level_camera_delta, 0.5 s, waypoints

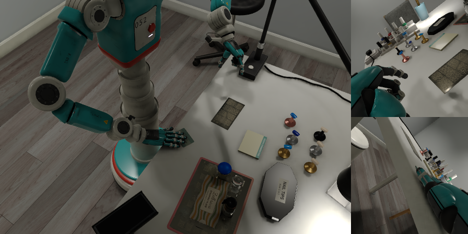R -34 751 472, 32 95 3, 94 -32 10, 20, tips 36 69 49, 17 95 63, 3 103 66, -12 96 64, -26 82 56. L 177 638 679, -12 92 -39, -79 15 59, 47, tips 10 8 79, 10 -70 80, 4 -29 49, -6 -27 44, -14 -26 39. Camera 1469, 0 79 61, 100 0 0

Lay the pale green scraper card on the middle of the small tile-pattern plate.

R503503513499458502485t500500500i500495506m501495506r501496505l500500499 L500500500500500500501t500500500i500501500m500500499r500501499l500500499
